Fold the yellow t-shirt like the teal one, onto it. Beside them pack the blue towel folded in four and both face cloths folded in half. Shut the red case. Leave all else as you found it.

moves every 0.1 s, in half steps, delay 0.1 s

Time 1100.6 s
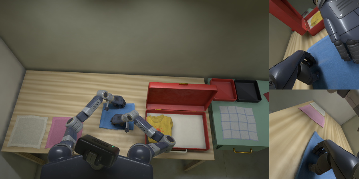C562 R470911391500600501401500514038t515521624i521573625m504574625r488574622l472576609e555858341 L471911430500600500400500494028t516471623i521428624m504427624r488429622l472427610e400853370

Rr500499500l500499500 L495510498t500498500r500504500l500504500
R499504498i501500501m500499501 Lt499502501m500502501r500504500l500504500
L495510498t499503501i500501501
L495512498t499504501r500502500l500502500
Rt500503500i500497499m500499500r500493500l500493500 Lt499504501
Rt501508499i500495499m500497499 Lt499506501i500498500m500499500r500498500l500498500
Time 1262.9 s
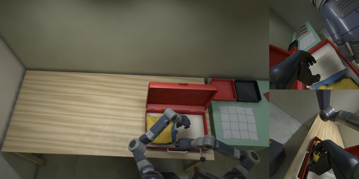C562 R584873336500600501401500512040t515520624i521574626m504575626r487575622l473576609e681845317 L587872375500600501400500497039t515480624i521426625m503426626r487425622l472424610e506853336

hold
hold
hold
hold
R498498496
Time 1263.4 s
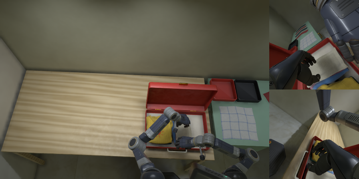C562 R584873338500600500401500512040t515520624i521574626m504575626r487575622l473576609e681845317 L587873377500600500400500497039t515480624i521426625m503426626r487425622l472424610e506853336

hold
hold
hold
R515494493500504500500 L498484496506500499500t500501500i500499500m501499500r500499500l500499500
R533490487500506500500 L498468496513502500500t500503500i500497500m501497500r500498500l500497500
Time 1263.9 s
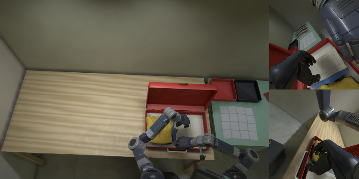C562 R585873338500600500401500513040t515520624i521574626m504575626r487575622l473576609e681845317 L587873377500600500400500497039t515480624i521426625m504426626r487425622l472424610e506853336

R550484484500510500500 L497454499518502501500
R562482482500512500500 L499444503522502499500t500503500i500497500m500497500r500497500l500497500
R568482484500512500500 L499440507524502500500
R567484482500512500500 L498440510524502500500t500503500i500497500m500497499r500497500l500497500
R566484485499514498500e531488419 L497440512524502500500
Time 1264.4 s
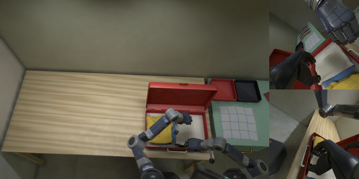C562 R600869334499600500403499523040t515520624i521574626m504575626r487575622l473576609e690845301 L587859379501598520400501499047t515484624i521422625m504422626r487421622l472419610e505850338

R567486487499514498500 L496442515526502499500t500503500i500497500m500497500r500497500l501497500
R566488489499512498500 L497444517526502499500
R566488489499512498500 L499444516523502498500t500503500i500497500m500497500r500497500l500497500
R567490493500512500500 L498444519524502500500e493470514
R568492495500512500500 L499444521527502501500t500503500i500497500m500497500r500497500l500498500e491468513
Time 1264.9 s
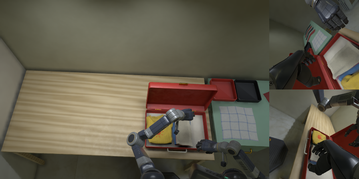C562 R619865331500600500406500535040t515520624i521574626m504575626r487575622l473576609e695844277 L586843385502591541400502501055t514488624i521418625m504417625r487417622l472415610e504843342

R565494494499512498500 L498444525529502500500
R565494494499512498500 L496446530528502498500t501503500i500497500m500498500r500497500l500498500
R566494496500510500500 L496448535526502499500
R566494496500510500500e491492456 L496448539527500501500t500503500i500497500m500497500r500497500l500498499
R565494496499510498500e486512469 L500448542529502500500
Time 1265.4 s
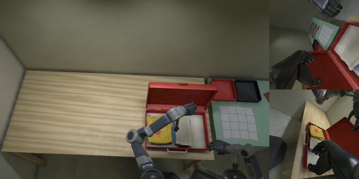C562 R638864330499600500411499545040t515520624i521574626m504575626r487575622l473576609e692844259 L586828395503577563400501503062t515492624i521414625m504414625r487414622l472411609e503835345

R564494495499510498500e465554496 L499448545528502498500t500503500i500498500m500497500r500497500l500497499
R560496496499510498500e459568512 L499454545526502499500
R553498495499510498500e467550515 L499458540522500501500t500502500i500499500
R540498497499508498500e481530511 L497468532518500501500i500499500
R529498495e490516507 L497478521513502499500
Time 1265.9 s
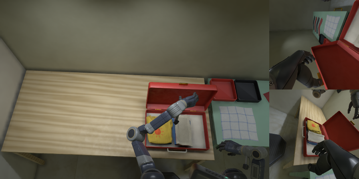C562 R654863330500600500415500553040t515520624i521574626m504575626r487575622l473576609e684855256 L586815407503561579400500504068t515495624i521412625m504411625r487411622l472409609e503830347

R514498496500502500500 L498486510508500498500
hold
hold
R497500499 L497500497
hold
hold
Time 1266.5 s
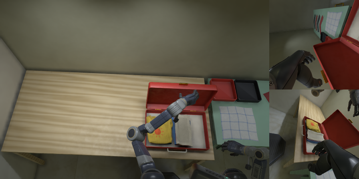C562 R657863329500600500416500554040t515520624i521574626m504575626r487575622l473576609e682857257 L586813410504557582400500505069t515495624i521411625m504411625r487411622l472409609e504829347

hold
R497498497
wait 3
Lt500501500i499499500
Lt500504500i498495500m500511498r501507499l500501500
Lt500510500i496489500m500534482r501529490l502519502
Lt500514499i495486499m501540463r502546467l506544489
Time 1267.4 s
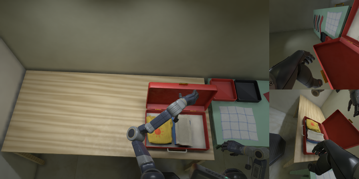C562 R657863329500600500416500554040t515520624i521574626m504575626r487575622l473576609e682857257 L586813410504557582400500505069t515498624i520407625m504419623r488416621l473412610e504829347

Lt500512498i496490498m502530459r502538453l507549463
Lm502511473r502516460l503526453
Lm501503489r501503479l501506467
Lm500501494
Lm500500496r500500498
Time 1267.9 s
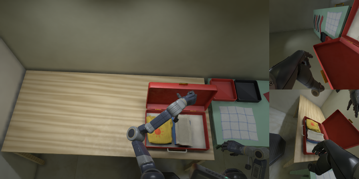C562 R657863329500600500416500554040t515520624i521574626m504575626r487575622l473576609e682857257 L586813410504557582400500505071t515512623i515395624m506457578r490460569l479462563e504829347

Lm500500497r500500498l500500498
hold
Lr500500499
Ll500499499
hold
Ll500499499
hold
L499500503t500499501
L498502510
L498506519t500497501i500502501
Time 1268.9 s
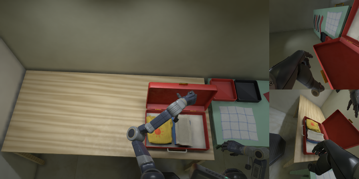C562 R657863329500600500416500554040t515520624i521574626m504575626r487575622l473576609e682857257 L586813410504557582400500505071t515512623i515395624m506457575r490460566l478461560e504829347

L497508528
L496510535t500497501i500504501
L496510535499500498500i500503501
L497508532t500497501i500502501
L497508532t500493502i500506502m500500499r500500499l501500499
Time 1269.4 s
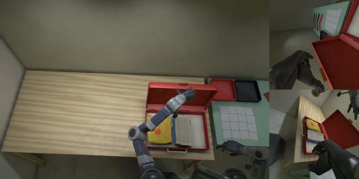C562 R657863329500600500416500554040t515520624i521574626m504575626r487575622l473576609e682857257 L586815418504557582400500505066t515509624i515398625m506457575r490460566l478461560e506829348

L497508532t500498500i500503500r500499500l501500500
L496508530t500496501i500504501
L498506523t500488502i500511502m500500497r500500497l500500498
L499504516t500499499i500498498m500500501r500501500l500501500
L497502508i500495498r500500501
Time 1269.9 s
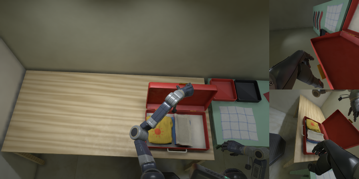C562 R657863329500600500416500554040t515520624i521574626m504575626r487575622l473576609e682857257 L586818427504558582400501505053t515500626i515408628m506457573r490459565l479461559e508828348

L496500502i500492498m500500502l500500501
Lt500503499
Li500495498
Li500494498
L498500501t500493501i500497499m500500499r500500499l500500499
L497504503t501500500i500496498m500499500r499500500l501500500
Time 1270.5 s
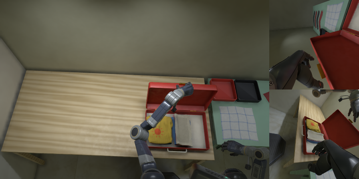C562 R657863329500600500416500554040t515520624i521574626m504575626r487575622l473576609e682857257 L586819429504558582400501505056t515503624i515407627m506457574r490460566l479461560e509828349

L499506507501500497500t500501500i500496498r499500500
L499508512i500495498r500500501
L498510514t500499500
L498510514t500499500m500501500
L499510512t500498500i500494498
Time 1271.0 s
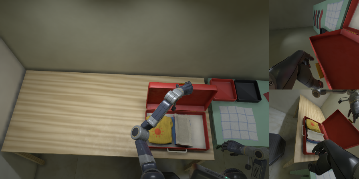C562 R657863329500600500416500554040t515520624i521574626m504575626r487575622l473576609e682857257 L586821432505557582400502504055t515502625i515407627m506456574r490460566l479461560e510829349

L498510510t500493501i499500500m500500499r500500499l500500499
L498506510t500499500i500494498m500499500l499500500
L497504508i500496498m500499500
Lm500500501
L497500499m500501500l501500500
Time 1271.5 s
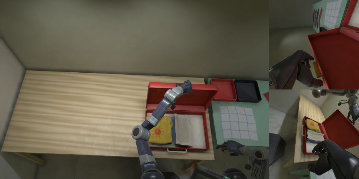C562 R657863329500600500416500554040t515520624i521574626m504575626r487575622l473576609e682857257 L586824436505557582400502505053t515499625i515406627m506456574r490460566l478461559e511829349

hold
Li500496498
Lt500495500i500497499
Lt500483500i500510501m500500497r500500498l500500498
Lt500501500i500494498m500499500r500500501l500500501
Li500492497m500500501r500500501l500500501
Li500489497
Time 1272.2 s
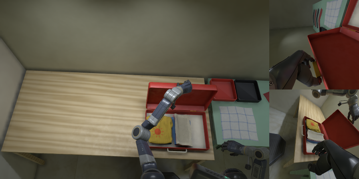C562 R657863329500600500416500554040t515520624i521574626m504575626r487575622l473576609e682857257 L586824436505557582400502505040t515491625i515414628m506456573r490460565l479461559e511830349

Li500494498
Li500495498
L497498497t500501500i500495498
Lt500497500
Lt500485500i500507501m500500498r500500498l500500498
Lt501472499i501520501m500500497r500500497l501500497
Lt500505500i500492498m500500501r500500501l501500500
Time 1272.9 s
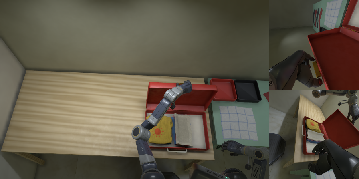C562 R657863329500600500416500554040t515520624i521574626m504575626r487575622l473576609e682857257 L586824436505557582400502505040t515490625i516414628m506457573r490460565l479461559e511830349

Lt500501499m500500502r500500502l500500501
Lt500489498i499497499m500500499r500499500l500499500
Lt501480498i500514501m500500497r500500497l500500497
Lt501478497i500516501m500500497r500500497l501500497
Li500510500m500500497r500500497l501500498
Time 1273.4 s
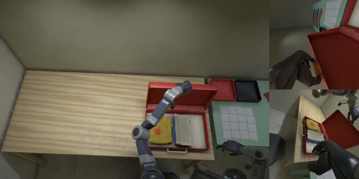C562 R657863330500600500416500554040t515520624i521574626m504575626r487575622l473576609e682857257 L586824436505557582400502504036t515487624i515415628m506457572r490460564l479461557e511830349

Li500509500m500500497r500500497l501499498
Lt501479497m500500497l500500498
Li501509500m500500497r500500497l500500498
Li501509500m500500497l500500498
Li501509500m500500497r500499497l500499498
hold
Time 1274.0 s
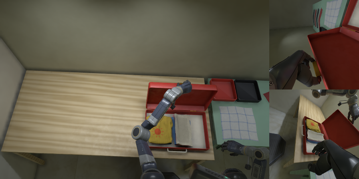C562 R657863329500600500416500554040t515520624i521574626m504575626r487575622l473576609e682857257 L586824436505557582400502504036t515487624i516416629m506457565r490460558l479460553e511830349

Li500509500m500499498l500499499
Lr499499499l500499499
hold
hold
Lt502479497i500509500m500499499r500499499
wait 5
L500498496
L499496489
L499496483501500502500
L498494477
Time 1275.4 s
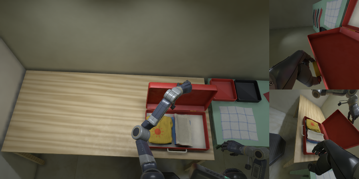C562 R657863330500600500416500554040t515520624i521574626m504575626r487575622l473576609e682857257 L586824435505557582400501504037t515487625i515416629m506455563r490458556l478459551e511830349

L498494472
L499494465
L499494461
L498494457502500499500
L498494453
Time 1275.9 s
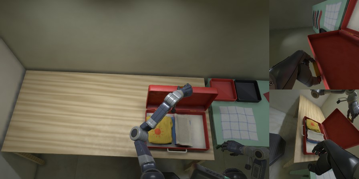C562 R657863329500600500416500554040t515520624i521574626m504575626r487575622l473576609e682857257 L585822428504557582400501504037t515487625i515416628m506455563r490458556l478459551e508832347

L499496450
L498498448
L497500446
L497502446500500500500
L498502448
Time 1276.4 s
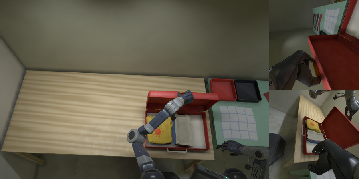C562 R657863329500600500416500554040t515520624i521574626m504575626r487575622l473576609e682857257 L585822416504556583400501505037t515487625i515416629m506455563r490458556l478459551e504837345

L498504448500500500500
L498506448
L498508448502500499500
L498508453
L499508456
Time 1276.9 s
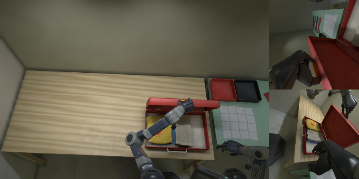C562 R657863329500600500416500554040t515520624i521574626m504575626r487575622l473576609e682857257 L585824402504555583400501505037t514487625i515416629m506455563r490458556l478459551e501842341

L499508461
L497508466
L499506474
L500504480
hold
